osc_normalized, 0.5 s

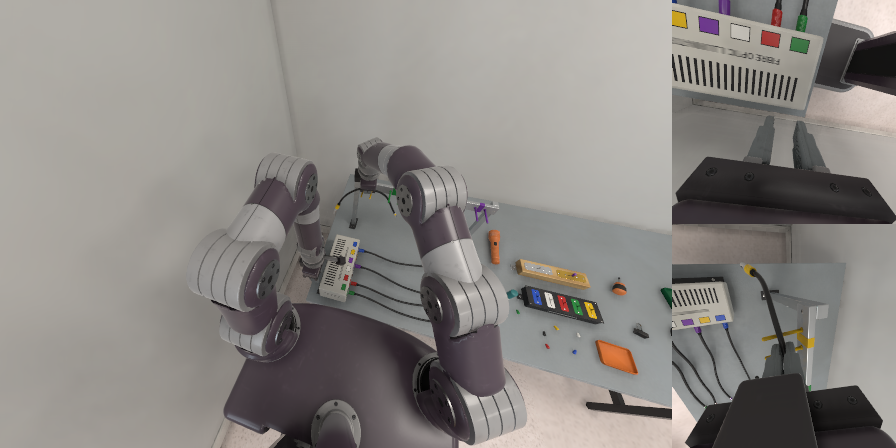R 587 80 1100, 33 0 -94, 93 16 33, 7. L 293 183 919, 0 0 -100, -100 -3 0, 28. Base. Camera 13 23 1688, 55 17 -82, 30 -96 0

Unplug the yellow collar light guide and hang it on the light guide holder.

[0.044, -0.001, -0.037, 0.000, 0.000, 0.000, 1.00, -0.002, 0.000, 0.001, 0.000, 0.000, 0.000, 0.39, 0.000, 0.000, 0.000]
